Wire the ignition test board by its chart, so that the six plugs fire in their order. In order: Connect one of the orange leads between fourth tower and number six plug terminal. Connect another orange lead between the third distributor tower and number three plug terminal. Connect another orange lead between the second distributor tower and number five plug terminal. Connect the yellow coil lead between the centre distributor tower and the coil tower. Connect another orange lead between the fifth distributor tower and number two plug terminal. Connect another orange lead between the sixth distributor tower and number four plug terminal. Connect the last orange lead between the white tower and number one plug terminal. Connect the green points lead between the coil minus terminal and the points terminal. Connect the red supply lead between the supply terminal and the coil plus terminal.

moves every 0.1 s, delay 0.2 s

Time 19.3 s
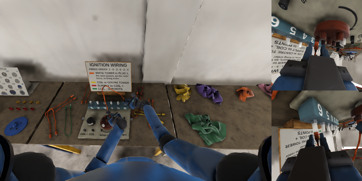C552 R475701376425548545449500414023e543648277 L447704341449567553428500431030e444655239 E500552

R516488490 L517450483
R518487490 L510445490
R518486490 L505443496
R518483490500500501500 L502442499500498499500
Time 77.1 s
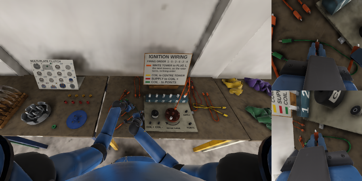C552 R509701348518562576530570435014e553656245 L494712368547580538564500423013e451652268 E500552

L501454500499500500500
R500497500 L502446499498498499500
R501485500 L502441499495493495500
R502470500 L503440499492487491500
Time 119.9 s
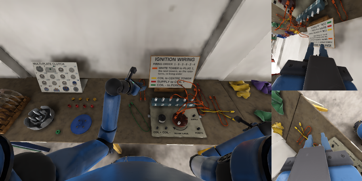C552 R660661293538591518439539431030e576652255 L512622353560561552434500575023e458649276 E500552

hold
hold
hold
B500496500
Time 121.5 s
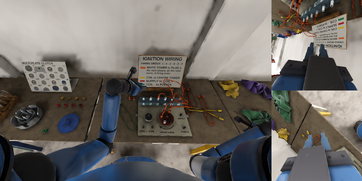C552 R660661292538591518439539431030e577652254 L512622353560561552434500575023e459649276 E500552

B496450499
B496448499
B496447500
B495447500
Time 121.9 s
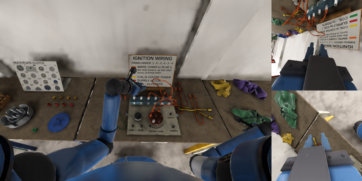C552 R660661293538591518439539431030e574652255 L512622353560561552434500575023e456649277 E500552

B495446500
B496446500
B496446500
B495447500
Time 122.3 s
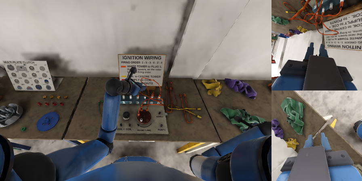C552 R660661293538591518439539431030e577652255 L512622353560561552434500575023e458649277 E500552

B495448500
B496450500
B496452500
B496454500
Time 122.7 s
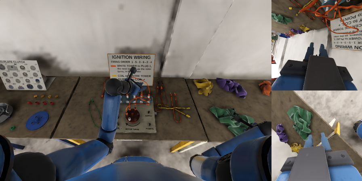C552 R659661293538591518439539431030e576652255 L511622353560561552434500575023e458649276 E500552

B496457499
B497459499
B497463500
B497466500
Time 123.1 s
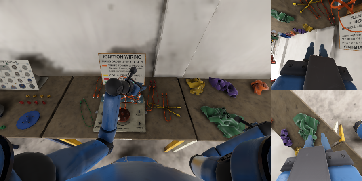C552 R660661292538591518439539431030e574652255 L511622353560561552434500575023e456649277 E500552

B497470500
B498474500
B498478500
B499482500
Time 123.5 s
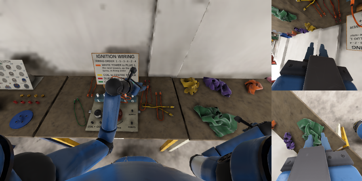C552 R659661293538591518439539431030e575652255 L511622353560561552434500575023e456649277 E500552

B499486500
B499491500
B500495500
hold
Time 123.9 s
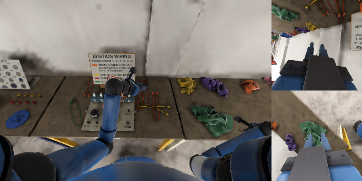C552 R659661292538591518439539431030e576652254 L511622353560561552434500575023e458649276 E500552

hold
hold
hold
hold
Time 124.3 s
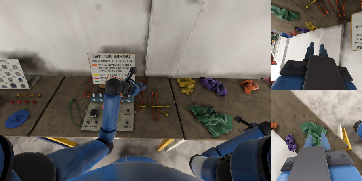C552 R660661292538591518439539431030e577652254 L512622353560561552434500575023e459649276 E500552

R498500501 L500500500
R486498507499497500500 L497500502
R472495515498493500500 L493499505
R460492522498489500500 L490499508500499500500
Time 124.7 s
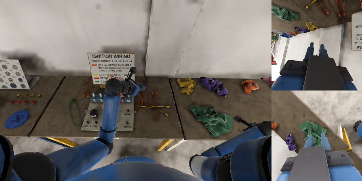C552 R658661293538591518439539431030e576652255 L511622353560561552434500575023e458649277 E500552

R453492526498486500500 L489500509
R451491528499484498500 L489499509500499500500
R449491530500482496500 L488499510500498500500
R448492530501480496500 L487499511500498500500
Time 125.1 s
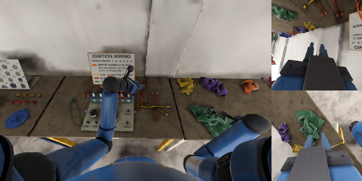C552 R641658303535591522453537420030e570654254 L508622357559561553433500574023e457648278 E500552

R448493530500478496500 L485499513500498500500
R448494530500477496500 L484499514500497500500
R447495530499476496500 L483500514500497500500
R447497530499475497500 L483500514500497500500
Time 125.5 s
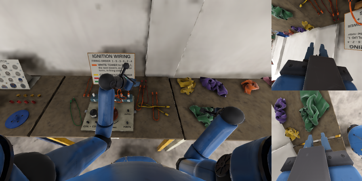C552 R615654318533588533487539409030e559655251 L500621363557561555430500572023e455647281 E500552

R447499530499474498500 L484499514500497501500
R446500530498473497500 L484499514501497501500
R446500530498473497500 L484500514501496500500
R445499530498473497500 L483500514500496500500
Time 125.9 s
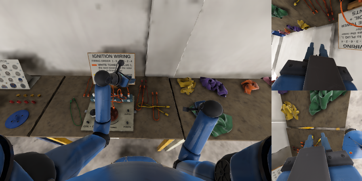C552 R595654329524588541519537409030e557655251 L494621368555561557428500569023e453646284 E500552

R445499530498473497500 L483500514500496500500
R445500530498473497500 L483500514500496500500
R446500529499473496500 L483502514500497500500
R446500529499473496500 L484504514500497500500
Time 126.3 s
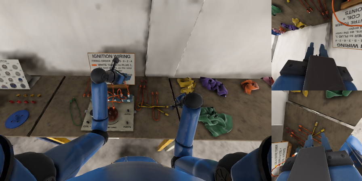C552 R571653342512589545556532423030e556655256 L487621375551561560424500565023e451645286 E500552

R446500529498474496500 L485507513500497500500
R446499529497475496500 L486510512500497500500
R446499528497476496500 L488513510500497500500
R446500528496477496500 L490515507
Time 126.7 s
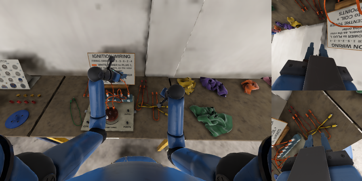C552 R547654355500590544583525450030e552653266 L480624381549561563421500561023e448645288 E500552

R447501527495479496500 L493517505500498500500
R447503527493480495500 L496517503
R450508525491481495500 L498516501
R460524519485483494500 L499515500
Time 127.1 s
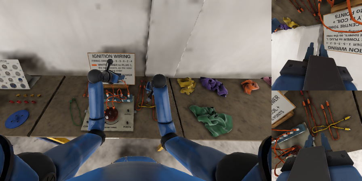C552 R524654367493593536596515478030e545647281 L476631384547561564419500559023e447646285 E500552

R472541512480485492500 L500514500
R485552505483489493500 L500513500
R495556500488494496500 L500512500
R501553498494498498500 L501509499
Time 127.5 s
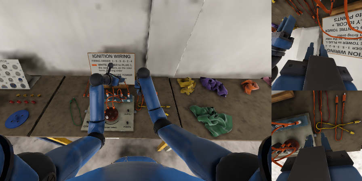C552 R508667374497599511600503500030e536638295 L476638384547561564419500559023e447648282 E500552

R502546499 L501507499
R501537500 L500507499
R501528500 L500506499
R501515500 L500504500
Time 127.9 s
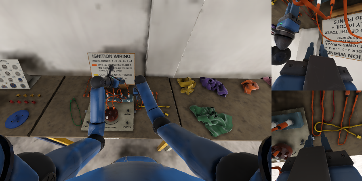C552 R508691374500600503600500503030e535636297 L475642384547561564419500559023e447649279 E500552

R500505500
hold
hold
hold
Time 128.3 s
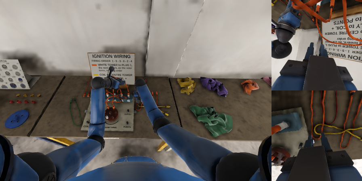C552 R508695373500600503600500503030e535637296 L476643384547561564419500559023e447649278 E500552

hold
R501499500 L500499499
hold
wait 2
R497513498
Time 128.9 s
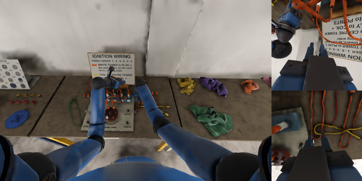C552 R508695373500600504600500503030e535637296 L476643384547561564419500559023e447649278 E500552

R494527498
R494532498
R496530499
R498524499
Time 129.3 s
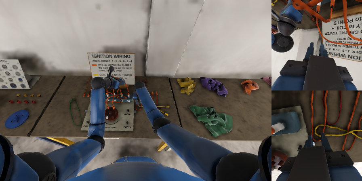C552 R507703373500600503600500503030e534637296 L476643384547561564419500559023e447649278 E500552

R499515500
R500507500
hold
hold
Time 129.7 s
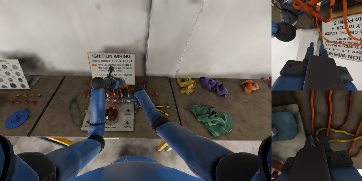C552 R506712373500600503600500503030e533635298 L476643384547561564419500559023e447649278 E500552

hold
R500500500500500501470
hold
hold
hold
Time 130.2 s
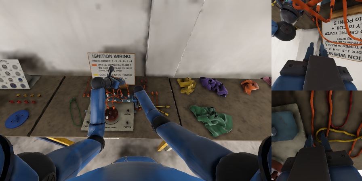C552 R506712373499600503600501503030e534635298 L476643384547561564419500559023e447649278 E500552

hold
hold
hold
hold
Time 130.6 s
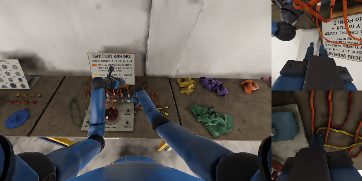C552 R506712373499600503600501503005e534635298 L476643384547561564419500559023e447649278 E500552

R499485500
R499470500
R499461500501501504500
R499458500503502508500
R500456501504502511500
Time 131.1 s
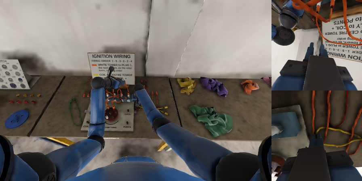C552 R506706373499600504600501503005e534636296 L476643384547561564419500559023e447649278 E500552

R501456501504502513500
R501456501506501515500
R502455502507501516500
R504455502508500516500
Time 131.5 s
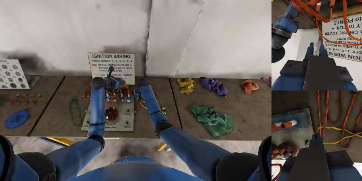C552 R505687373484598510599516501005e539640292 L476643384547561564419500559023e447649278 E500552

R504455502509499516500
R504455502510497516500
R505454503511496516500
R506455503512495515500
